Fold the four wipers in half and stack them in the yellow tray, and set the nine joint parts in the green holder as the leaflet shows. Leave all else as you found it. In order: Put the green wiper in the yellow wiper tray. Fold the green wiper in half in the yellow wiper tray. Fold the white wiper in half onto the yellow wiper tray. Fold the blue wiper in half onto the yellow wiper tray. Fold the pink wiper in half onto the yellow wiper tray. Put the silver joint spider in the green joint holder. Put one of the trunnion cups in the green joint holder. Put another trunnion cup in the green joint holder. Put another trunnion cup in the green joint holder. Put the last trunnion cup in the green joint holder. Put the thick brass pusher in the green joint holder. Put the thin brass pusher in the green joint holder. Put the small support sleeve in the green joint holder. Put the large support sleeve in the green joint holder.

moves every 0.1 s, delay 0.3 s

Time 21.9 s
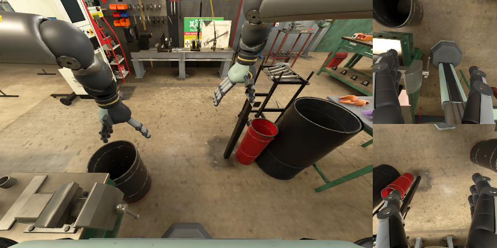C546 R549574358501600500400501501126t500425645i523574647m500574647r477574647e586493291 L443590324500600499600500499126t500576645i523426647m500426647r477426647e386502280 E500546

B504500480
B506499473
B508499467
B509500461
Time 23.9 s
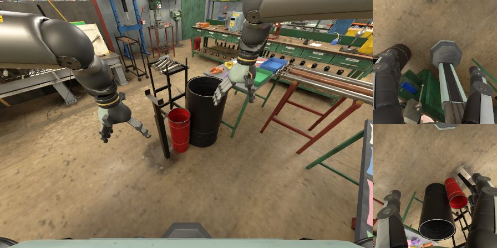C546 R549574358501600500400501501126t500425645i523574647m500574647r477574647e583493293 L443590324500600499600500499126t500576645i523426647m500426647r477426647e384502276 E500546

B519499421
B518499423
B517499427
B516499430
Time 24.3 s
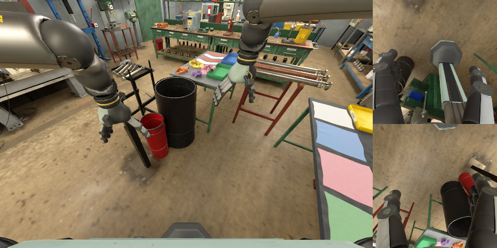C546 R549574358501600500400501501126t500425645i523574647m500574647r477574647e586493292 L443590324500600499600500499126t500576645i523426647m500426647r477426647e386502280 E500546

B515499433
B514499440
B513499444
B512499448
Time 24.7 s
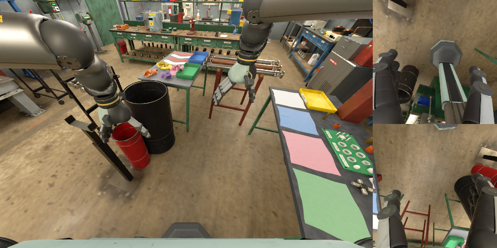C546 R549574358501600500400501501126t500425645i523574647m500574647r477574647e586493292 L443590324500600499600500499126t500576645i523426647m500426647r477426647e386502280 E500546

B510500456
B509500461
B507500467
B506500473
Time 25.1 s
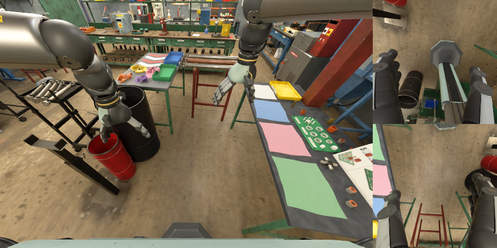C546 R549574358501600500400501501126t500425645i523574647m500574647r477574647e584493292 L443590324500600499600500499126t500576645i523426647m500426647r477426647e384502278 E500546

B505500480
B503500487
hold
B501500497
